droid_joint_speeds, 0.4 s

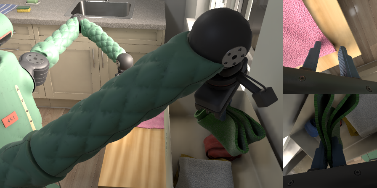R joints 115 29 -71 52 -72 107 55, 925 -251 577, 15 41 -90, -32 -84 -44, 10. L joints 68 99 -72 138 89 -85 -79, 442 495 24, 0 0 -100, -88 48 0, 34. Torso joints 462. Camera 897 -750 933, -23 79 -56, 96 29 3

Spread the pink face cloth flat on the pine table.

[-0.08, 0.11, 0.01, 0.21, 0.01, -0.07, 0.05, 0.95, 0.04, -0.02, 0.08, -0.03, 0.12, -0.11, 0.11, 0.67, 0.000]
